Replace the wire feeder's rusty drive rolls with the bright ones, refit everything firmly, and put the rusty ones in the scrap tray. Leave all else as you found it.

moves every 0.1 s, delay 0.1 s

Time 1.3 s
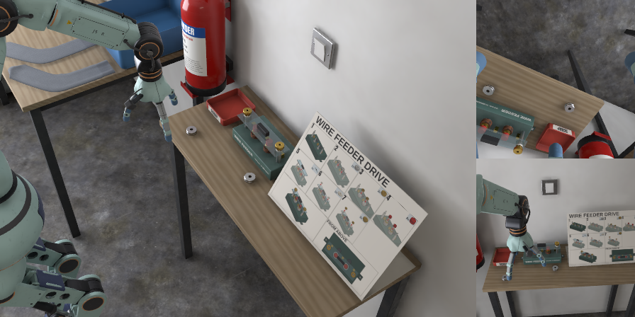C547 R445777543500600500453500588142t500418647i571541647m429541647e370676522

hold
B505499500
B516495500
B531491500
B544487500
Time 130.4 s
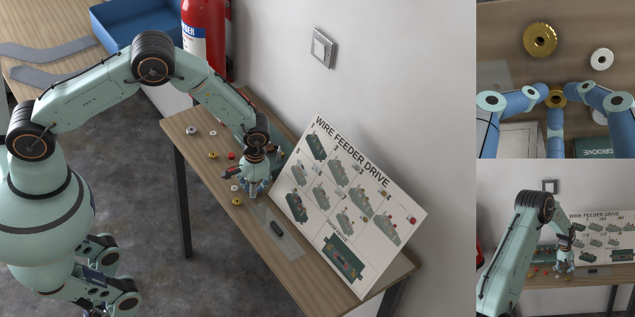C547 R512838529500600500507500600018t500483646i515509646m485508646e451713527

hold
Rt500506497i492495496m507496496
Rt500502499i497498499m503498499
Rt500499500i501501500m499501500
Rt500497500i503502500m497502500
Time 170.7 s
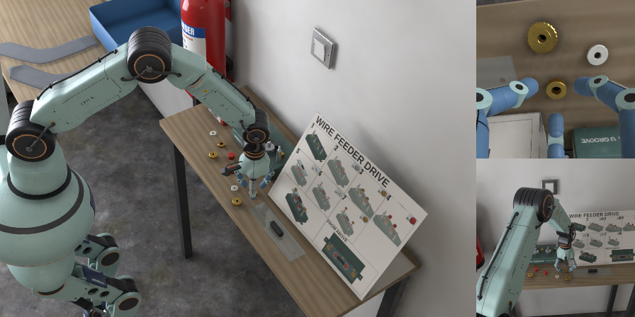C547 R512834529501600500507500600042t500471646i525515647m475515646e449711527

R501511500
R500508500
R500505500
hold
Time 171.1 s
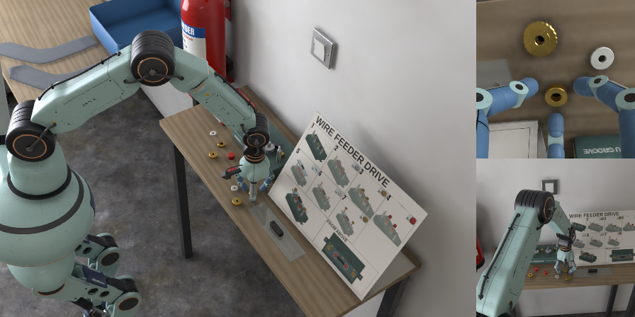C547 R512838529500600500507500600042t500471646i525515647m475515646e451713527

hold
Rt500504500i496498500m504498500
hold
Rt500504500m504498500
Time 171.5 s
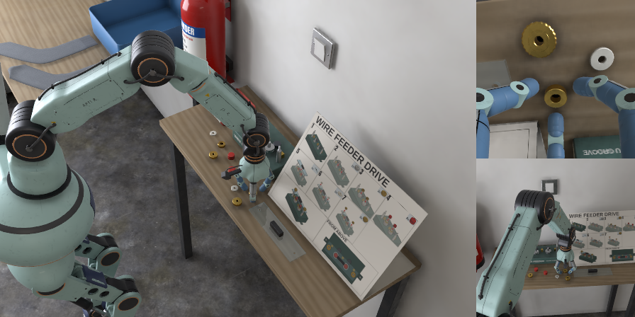C547 R512838529500600500507500600037t500474646i524514647m477513646e451714527

Rt500504500i496498500m504497500
Rt500504500i496498500m504498500
Rt500504500i496498500m504498500
Rt500504500i496498500m504498500
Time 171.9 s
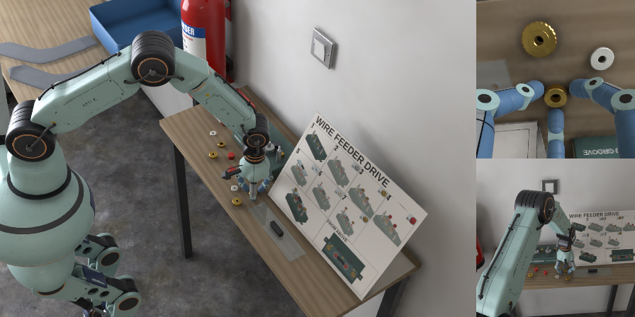C547 R512838529500600500507500600028t500479646i520512646m482511646e451714527

Rt500504500i496498500m504497500
Rt500504500i496498500m504497500
Rt500504500i496498500m504497500
Rt500501500i499500500m501499500
Rt500503498i495497497m505497497
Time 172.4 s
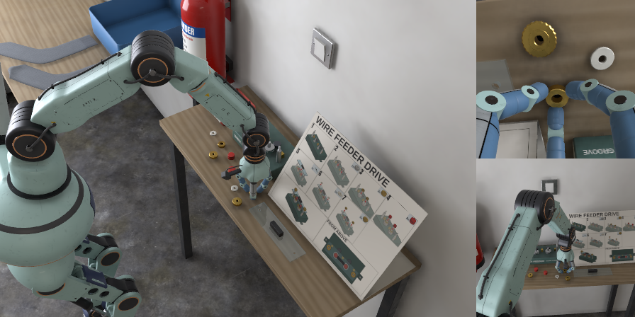C547 R513838529501600500507500600021t500483647i518510647m485509647e451713527

Rt500506497i491495496m509495495
Rt500508496i489494495m511494494
R499498500m510494495
R500493500
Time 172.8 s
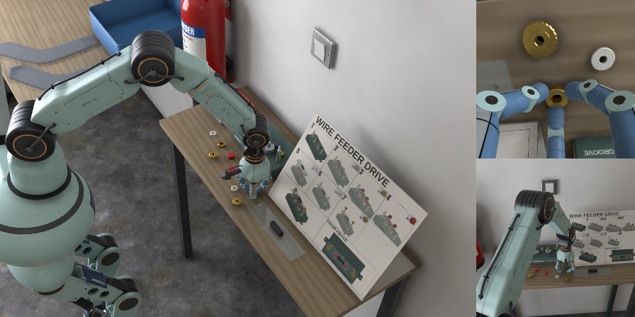C547 R512838529500600500507500600019t500483646i516509646m486508646e451713527

R500483504500502500500
R500472510500506500500
R501465520500512500500
R502463530500517501500
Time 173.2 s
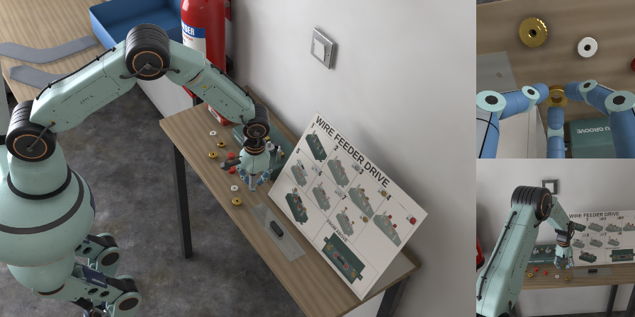C547 R513825535501600500520500598019t500483646i516509646m486508646e446707528

R505465537500520501500
R508469541500522500500
R514473541500522500500
R520477540500520500500
